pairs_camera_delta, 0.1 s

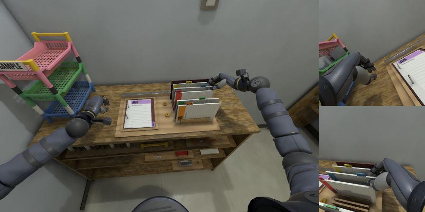R 271 -104 705, -67 39 63, 4 -83 55, 8, tips 16 36 124, 21 59 125, 4 57 124, -12 59 121, -28 62 110. L -274 1 676, 7 12 99, 6 99 -13, 8, tips 15 -35 124, 21 -58 126, 4 -58 125, -12 -59 122, -28 -61 109. Base. Head -8 48. Camera 613, 0 -66 -75

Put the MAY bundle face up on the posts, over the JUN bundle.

R: position x=-4 y=+3 z=+5 rotation rx=-0.2 ry=-0.1 rz=-0.1 grip=+2 thumb thumb_x=+0 thumb_y=-1 thumb_z=+0 index index_x=+0 index_y=-1 index_z=-1 middle middle_x=+0 middle_y=+2 middle_z=+1 ring ring_x=+0 ring_y=+0 ring_z=+0 little little_x=+0 little_y=+0 little_z=+0 | L: position x=+0 y=+0 z=+1 thumb thumb_x=+0 thumb_y=+0 thumb_z=+0 index index_x=+0 index_y=+1 index_z=-1 middle middle_x=+0 middle_y=+0 middle_z=+0 ring ring_x=+0 ring_y=-1 ring_z=+0 little little_x=+0 little_y=+0 little_z=+0 | base forward=+0 left=+0 turn_left=+0.0 | head pan=+0.1 tilt=-0.1
